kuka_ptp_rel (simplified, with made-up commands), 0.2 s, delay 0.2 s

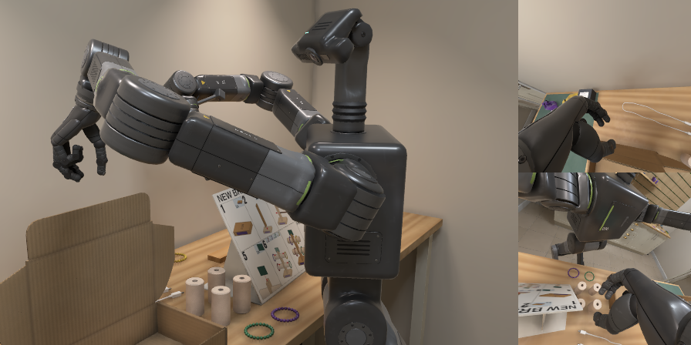R joints 131 56 -117 107 -34 89 104, 315 -221 328, -4 -11 -99, -56 82 -7, 31, tips 15 24 125, 24 70 125, 6 70 125, -10 40 66, -22 39 60. L joints 117 24 -91 85 -85 85 -112, 499 48 383, -22 -15 -96, -97 -4 23, 32, tips 15 -24 124, 23 -70 125, 6 -70 125, -10 -40 66, -22 -39 59. Torso joints 367. Base. Camera 82 1013 604, 8 -97 -22, -100 -9 1

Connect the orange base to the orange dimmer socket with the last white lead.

R: PTP_REL {A1 -0.08, A2 -0.35, A3 0.03, A4 -0.14, A5 0.07, A6 -0.12, A7 0.09}
R: GRIP(31.4)
L: PTP_REL {A1 -0.09, A2 0.22, A3 0.00, A4 -0.03, A5 0.00, A6 -0.07, A7 -0.22}
L: GRIP(31.3)
SET_base({forward -0.1, left -0.5, turn_left -0.06})
